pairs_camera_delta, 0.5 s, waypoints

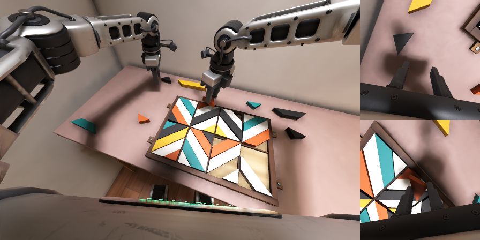R 126 -91 478, 0 58 82, 76 -54 37, 29. L -108 -200 574, 0 58 82, 0 82 -58, 45. Base. Head 4 55. Camera 415, 0 -57 -82

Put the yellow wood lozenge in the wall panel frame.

R: position x=+2 y=+1 z=+1 rotation rx=+0.0 ry=+0.3 rz=+0.4 grip=-29 | L: position x=+3 y=+0 z=+0 rotation rx=+0.0 ry=+0.0 rz=+0.1 | base forward=+2 left=+0 turn_left=-11.5 | head pan=+0.0 tilt=-0.1
